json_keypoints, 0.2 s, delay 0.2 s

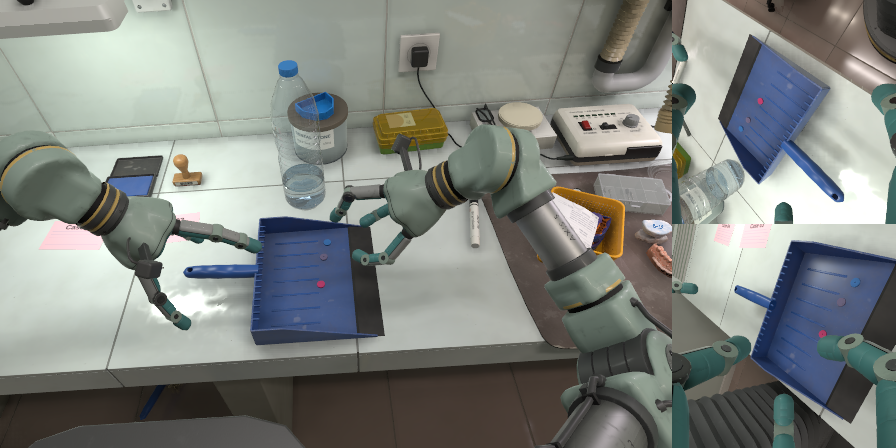R 517 -208 171, 17 73 -67, -15 -65 -75, 60, tips 0 -38 146, 33 19 146, -32 19 146. L 454 3 186, 6 -55 -84, -84 42 -34, 142, tips 0 82 147, 71 -41 147, -71 -41 147. Camera 60 -182 701, 66 1 -75, -5 -100 -5
{"right": {"points": [496.3, -294.9, 250.7, 522.8, -182.0, 200.4, 510.7, -233.8, 140.9], "thumb": [0.0, -38.0, 146.5], "index": [33.1, 19.1, 146.3], "middle": [-32.4, 18.6, 146.2]}, "left": {"points": [446.2, 68.9, 286.2, 385.1, 37.3, 158.7, 521.9, -30.6, 213.1], "thumb": [0.0, 81.7, 146.7], "index": [71.1, -41.0, 146.5], "middle": [-70.7, -41.1, 146.7]}}

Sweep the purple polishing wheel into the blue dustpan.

{"done": true}
